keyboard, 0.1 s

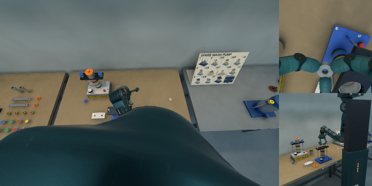R -100 709 290, 1 100 1, -18 1 -98, 19, tips 0 -19 136, 15 9 136, -15 9 136. Base. Camera 892, 0 89 45, 100 0 0

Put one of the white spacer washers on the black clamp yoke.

> a19 r11 s12 q2 x15
